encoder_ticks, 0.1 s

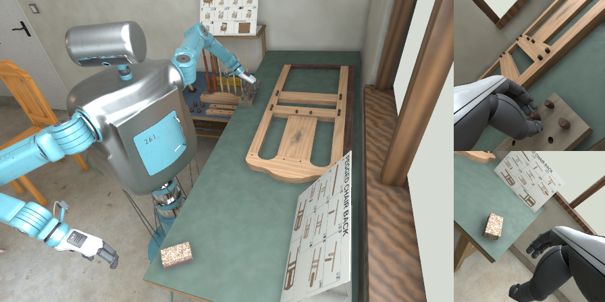R joints 108 121 -112 136 84 -51 -11, 291 -401 167, 0 0 -100, 91 42 0, 64, tips 15 7 124, 21 86 125, 5 86 125. L joints 80 126 -139 70 14 36 71, 4 716 49, 0 0 -100, -93 -37 0, 20, tips 15 -29 124, 24 -64 125, 6 -64 125. Torso joints 341. Base. Camera 910 -436 896, -54 53 -65, 77 63 -13
3280,3422,777,3597,3007,1470,1928,64,15,7,124,21,86,125,5,86,125,2962,3486,470,2844,2204,2463,2857,20,15,-29,124,24,-64,125,6,-64,125,341,0,0,2048

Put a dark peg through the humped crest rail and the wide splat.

3280,3422,777,3597,3007,1470,1928,64,15,7,124,21,87,125,5,87,125,2969,3483,464,2840,2204,2462,2855,10,15,-35,124,24,-61,125,6,-59,125,342,0,0,2048
